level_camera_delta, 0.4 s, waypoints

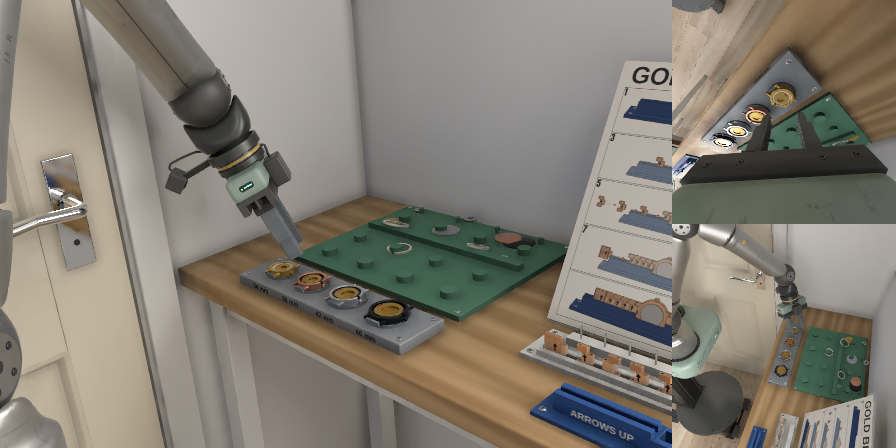R -89 355 885, 41 91 0, -5 2 100, 37. Camera 404, -3 35 94, 100 9 0

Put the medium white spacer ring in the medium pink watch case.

R649485524483464530500
